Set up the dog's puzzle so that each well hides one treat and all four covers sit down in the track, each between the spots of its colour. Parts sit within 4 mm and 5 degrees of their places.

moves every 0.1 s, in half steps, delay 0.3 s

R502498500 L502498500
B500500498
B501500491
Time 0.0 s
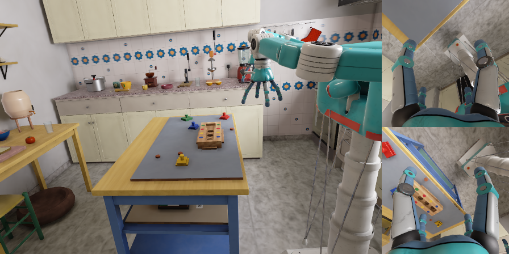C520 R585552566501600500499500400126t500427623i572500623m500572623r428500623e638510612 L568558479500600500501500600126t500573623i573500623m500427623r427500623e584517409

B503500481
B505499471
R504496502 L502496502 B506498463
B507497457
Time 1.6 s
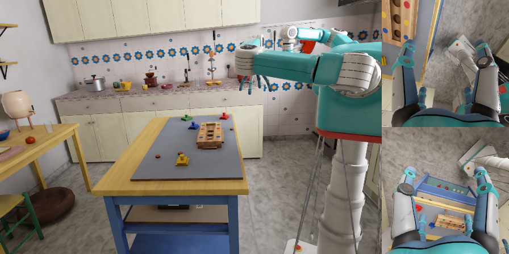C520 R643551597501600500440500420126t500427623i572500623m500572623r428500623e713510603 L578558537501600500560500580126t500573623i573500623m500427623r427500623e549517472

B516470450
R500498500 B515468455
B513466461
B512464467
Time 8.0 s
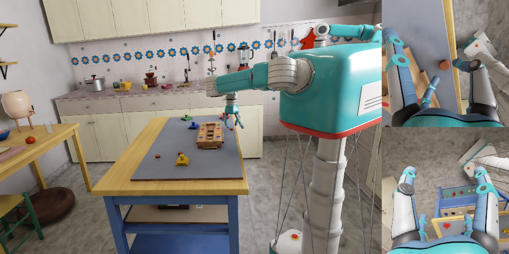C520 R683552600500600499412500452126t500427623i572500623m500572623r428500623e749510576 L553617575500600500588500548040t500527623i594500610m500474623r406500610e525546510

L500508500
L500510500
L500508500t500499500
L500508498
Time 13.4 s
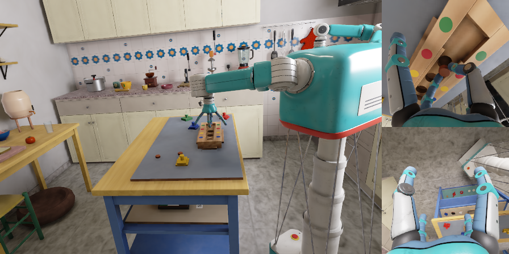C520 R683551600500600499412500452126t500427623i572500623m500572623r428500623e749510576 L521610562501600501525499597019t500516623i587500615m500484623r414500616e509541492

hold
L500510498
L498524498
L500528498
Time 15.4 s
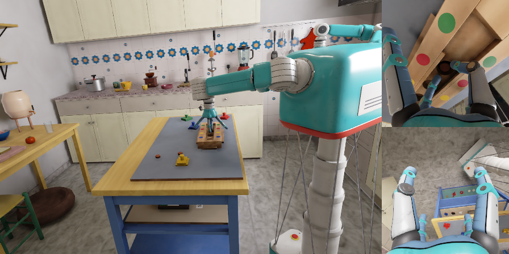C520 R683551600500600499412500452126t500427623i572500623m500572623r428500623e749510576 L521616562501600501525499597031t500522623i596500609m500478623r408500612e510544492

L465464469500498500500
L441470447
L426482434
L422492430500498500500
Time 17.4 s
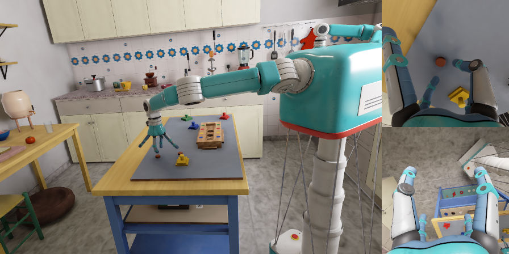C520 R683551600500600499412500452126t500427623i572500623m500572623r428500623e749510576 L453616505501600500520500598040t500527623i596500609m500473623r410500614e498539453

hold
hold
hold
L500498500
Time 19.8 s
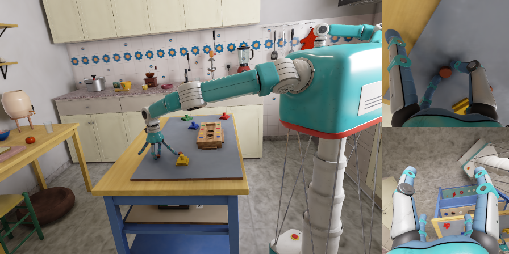C520 R683551600500600499412500452126t500427623i572500623m500572623r428500623e749510576 L451623506500600500520500598033t500523623i592500612m500477623r406500610e499544457

Lt500498500i504500497m500503499
L502498498t500496499i499500500m500506498r501500500
Lt500495498i497500502r501500501
Li497500503m500505499r501500501
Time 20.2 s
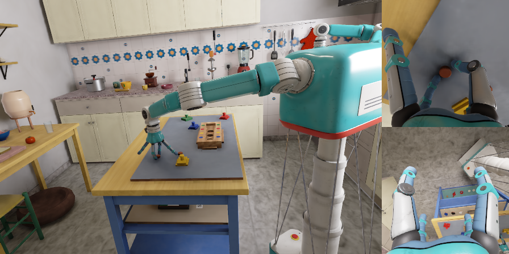C520 R683551600500600499412500452126t500427623i572500623m500572623r428500623e749510576 L451623506500600500520500598034t500524623i596500609m500477623r406500611e499544457

Li499500501r501500500
Lt500501501i506500495m500498501r495500496
Lt500493501m500502501
Lt500491501
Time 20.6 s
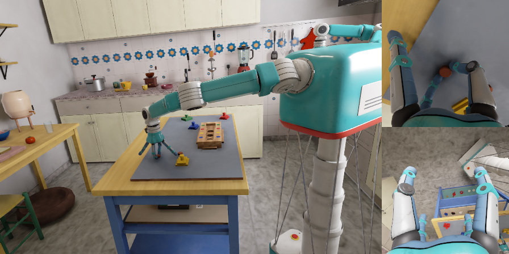C520 R683551600500600499412500452126t500427623i572500623m500572623r428500623e749510576 L452623505501600500520500598024t500519622i591500613m500483622r408500613e499544457

Lt500495501m500503501
Lt500500499m500503499
Lt500499498i498500502m500506497r502500502
Lt500497498i497500503m500508497r504500503
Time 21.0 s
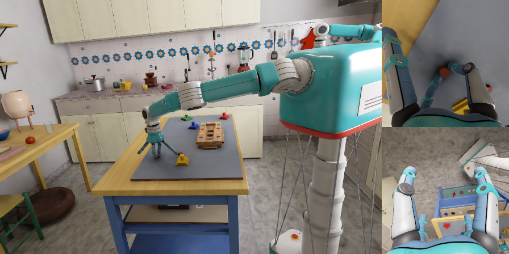C520 R683552600500600499412500452126t500427623i572500623m500572623r428500623e749510576 L452623506500600500520500598021t500515624i596500609m500481624r404500609e499544457

Lt500494498i496500504r504500504
hold
Li497500502r504500503
hold
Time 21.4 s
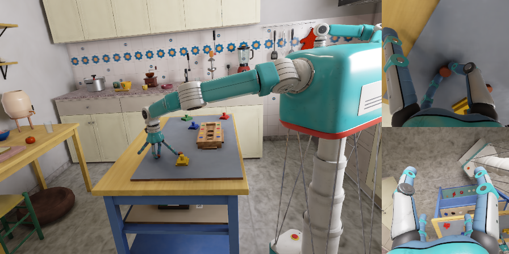C520 R683552600500600499412500452126t500427623i572500623m500572623r428500623e749510576 L452623505500600500520500598020t500517623i594500611m500484623r407500611e499544457

hold
Lr503500502
hold
L504482500
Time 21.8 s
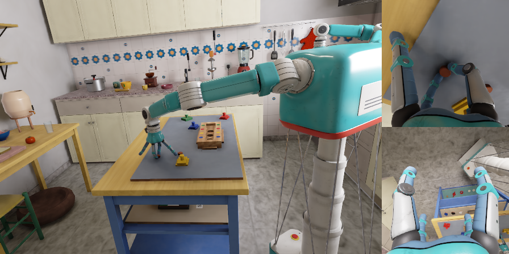C520 R683551600500600499412500452126t500427623i572500623m500572623r428500623e749510576 L452623506500600500520500598018t500515623i588500616m500484623r411500614e499544457

L510464501
L535452513500498500500
L567452526
L587464535500496500500
L596476538
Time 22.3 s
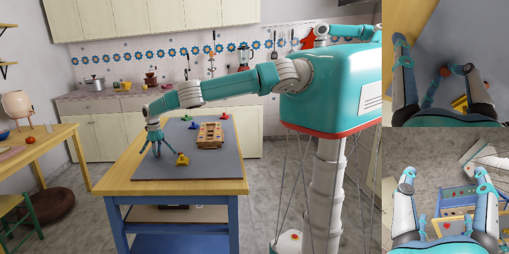C520 R683551600500600499412500452126t500427623i572500623m500572623r428500623e749510576 L453618506500600500519500598018t500515623i587500616m500484623r413500615e498539453

L600482540500496498500
L602484539500496498500
L600486540502496500500
L600486542502496500500
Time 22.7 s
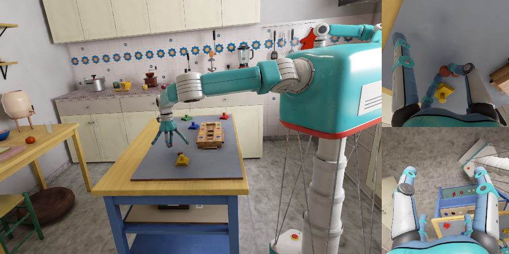C520 R683551600500600499412500452126t500427623i572500623m500572623r428500623e749510576 L473611514500600500517500598018t500515623i587500616m500484623r413500615e498534450

L602486539500496498500
L600488540500496498500
L594494538
L581502533500496500500
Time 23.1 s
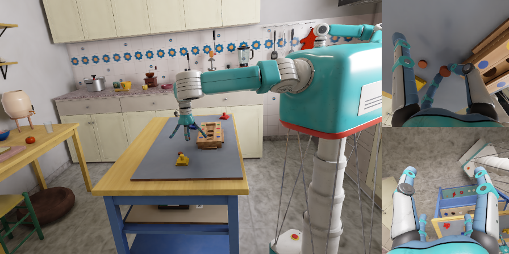C520 R683551600500600499412500452126t500427623i572500623m500572623r428500623e749510576 L498608524500600500514500599018t500515623i587500616m500484623r413500615e498534454

L558506523e503506534
L535506511e504506524
L516504505500500498500e503508512
L506504499
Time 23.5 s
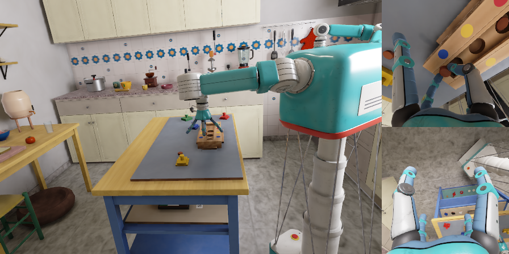C520 R683552600500600499412500452126t500427623i572500623m500572623r428500623e749511576 L514608530500600500512500599018t500515623i587500616m500484623r413500615e498536462

L502504498
hold
hold
L500498498
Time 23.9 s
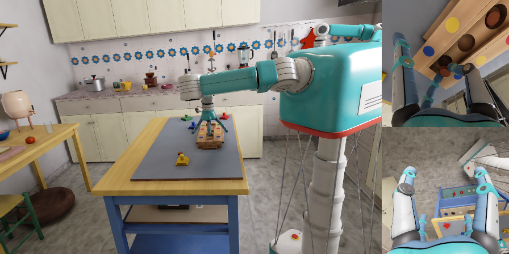C520 R683552600500600499412500452126t500427623i572500623m500572623r428500623e750510576 L517610532501600500512500599018t500515623i587500616m500484623r413500615e499537463

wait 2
L498510500
L498520498
L500522498
L500518500t500498499i503500498m500505498
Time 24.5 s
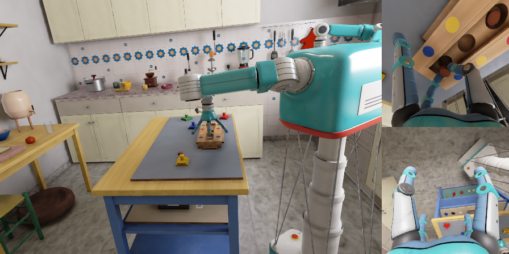C520 R683551600500600499412500452126t500427623i572500623m500572623r428500623e750510576 L517611532501600500511500599018t500515623i587500616m500484623r413500615e499538464

L502508500t500499500i501500499m500502500
Lt500501500i501500500m500499500
L500498498t500502500m500498500
Lt500503500i499500501m500496500
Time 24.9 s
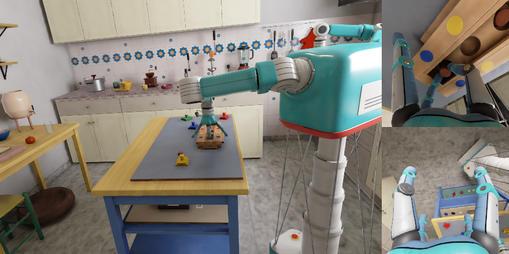C520 R683551600500600499412500452126t500427623i572500623m500572623r428500623e750510576 L517615532501600500512500599019t500515623i588500616m500484623r413500615e499540464

Lt500504500i499500501m500495500
Lt500505500i504500497m500493500r496500497
Li505500496m500493500r494500495
Lm500493501r493500494
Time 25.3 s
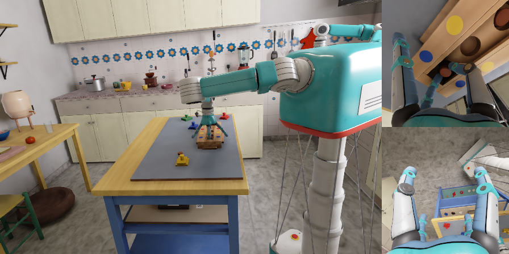C520 R683551600500600499412500452126t500427623i572500623m500572623r428500623e750510576 L517615532501600500512500599023t500518624i587500616m500482623r413500615e499540464

Li504500497m500493501r494500495
L502498498m500493502
Lm500492502
Li503500497
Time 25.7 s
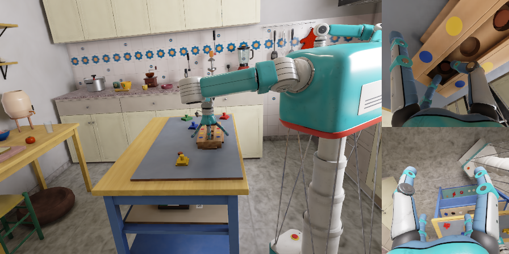C520 R683552600500600499412500452126t500427623i572500623m500572623r428500623e750510576 L517615532501600500512500599029t500522624i590500614m500480622r407500610e499540464

Li503500497m500492502
Li503500497
L500496496t500504499i504500496m500487502
L495482492t500504500m500486503
L485468485t500504500m500486502
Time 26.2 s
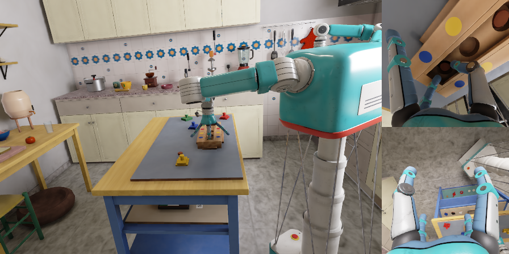C520 R683552600500600499412500452126t500427623i572500623m500572623r428500623e750510576 L517615532501600500512500599031t500522624i592500612m500479622r405500609e499540464

L457466470m500489502
L432474454m500501500
L419488445m500506499
L413498441m500508499
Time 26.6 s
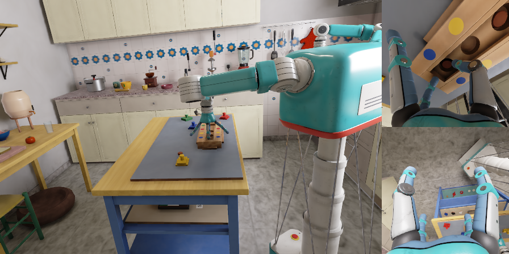C520 R683552600500600499412500452126t500427623i572500623m500572623r428500623e750510576 L514611530501600500512500599046t500526623i592500612m500467624r405500609e498536460

L413506441
L415514443500498502500
L425526450
L438534459
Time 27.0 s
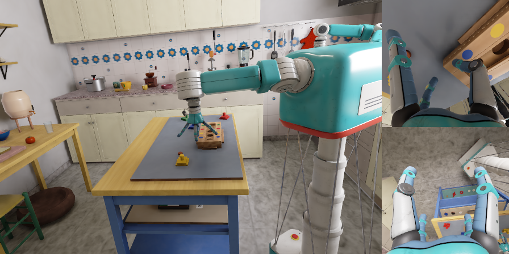C520 R683551600500600499412500452126t500427623i572500623m500572623r428500623e750510576 L496609518501600500512500599043t500527623i592500612m500471624r405500609e498532448

L462530473
L481520486
L491512493
L498506496
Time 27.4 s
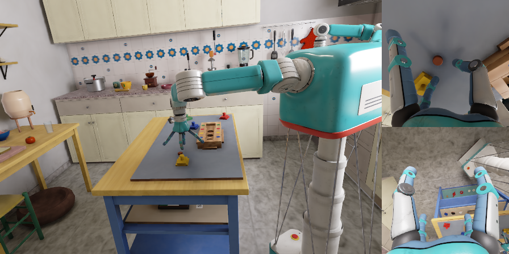C520 R683551600500600499412500452126t500427623i572500623m500572623r428500623e750510576 L480616508501600500511500599041t500527623i592500612m500473623r405500609e498534444

L502502498
hold
L502498500
hold
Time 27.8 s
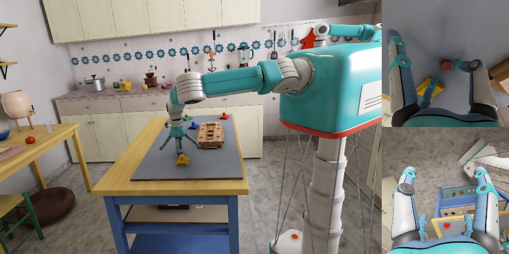C520 R683551600500600499412500452126t500427623i572500623m500572623r428500623e750510576 L479618507500600500511500599041t500527623i592500612m500473623r405500609e498535444

hold
L500500502
L500502504
L500504504
L500504504t500497500m500504500
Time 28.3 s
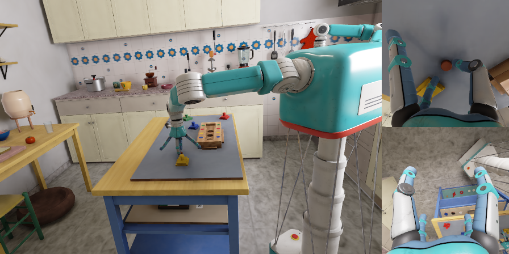C520 R683551600500600499412500452126t500427623i572500623m500572623r428500623e750510576 L479619507500600500511500599041t500527623i592500612m500473623r405500609e498535444

L502506502t500496499i503500497m500506498r501500501
L502508500t500497500i504500496m500503500r499500500
L500510498t500496499i503500497m500505498r501500501
L500508498t500500501m500499500r499500499
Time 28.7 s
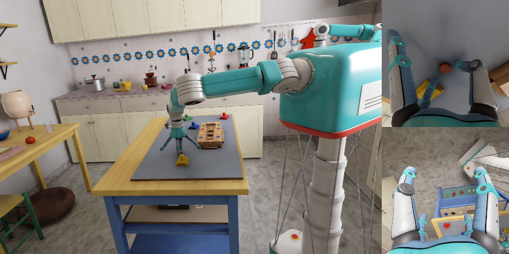C520 R683551600500600499412500452126t500427623i572500623m500572623r428500623e750510576 L479620508500600500511500599038t500525623i592500612m500474623r405500609e498536445

L500508498t500501500m500499500
L500508500m500498501r499500499
L500496498
L500496498
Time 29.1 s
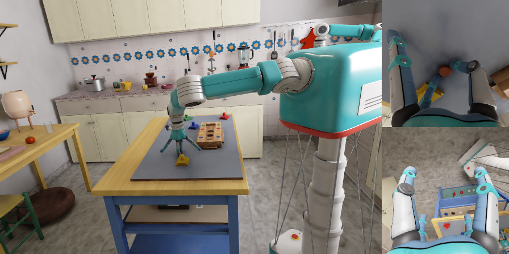C520 R683551600500600499412500452126t500427623i572500623m500572623r428500623e750510576 L479623508500600500511500599032t500522623i592500612m500478622r405500609e498537445

hold
hold
hold
hold
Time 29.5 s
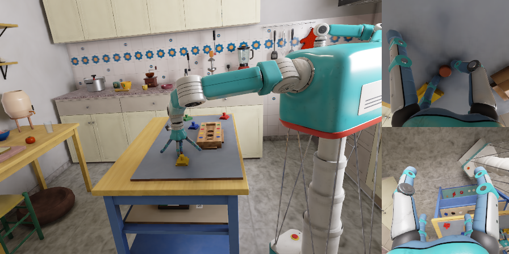C520 R683552600500600499412500452126t500427623i572500623m500572623r428500623e750510576 L479623508500600500511500599035t500524623i592500613m500476623r404500608e498537445

L502496498i505500496
Lt500497499i504500497m500505498r502500502
Li501500499r504500503
Lt500497499i499500501r505500504
Lt500495501i502500498m500505501r499500499
Lt500491501m500508502
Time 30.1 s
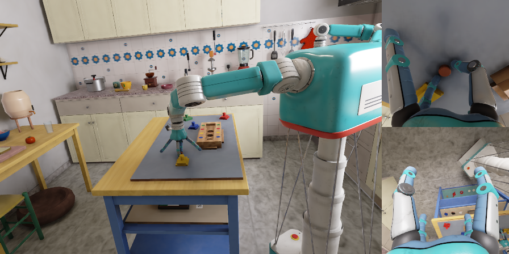C520 R683551600500600499412500452126t500427623i572500623m500572623r428500623e750510576 L479622508500600500511500599030t500522622i594500610m500479622r405500610e498537445

Lt500490501m500509502r496500497
Lt500498499i501500499m500503499r499500499
L502498498i499500500m500503497r504500503
Lt500499497i499500501m500504496r505500504
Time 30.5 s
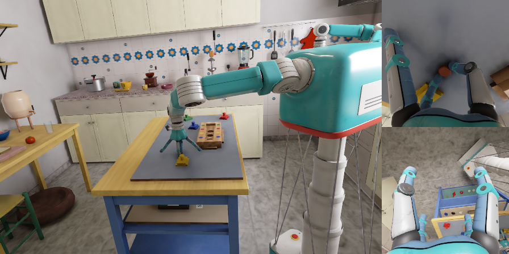C520 R683551600500600499412500452126t500427623i572500623m500572623r428500623e750510576 L479622508500600500511500599020t500516624i594500611m500483624r405500609e498537445

Lt500493498i499500501m500508497r504500504
Lr503500503
Li499500500r505500504
Lr502500502
